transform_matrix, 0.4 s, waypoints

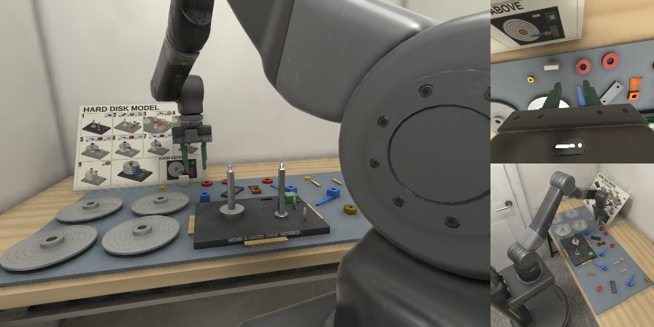R 705 80 79, -1 -1 -100, -22 -97 1, 42. Base. Camera -23 175 261, 92 -32 -24, -34 -94 -3
matrix: 0.974 -0.225 -0.008 0.705 -0.225 -0.974 -0.009 0.080 -0.006 0.011 -1.000 0.079; gripper: 0.042
base: 0.000 0.000 0.000

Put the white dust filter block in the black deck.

matrix: 0.973 -0.232 -0.005 0.746 -0.232 -0.973 -0.001 0.115 -0.005 0.002 -1.000 0.063
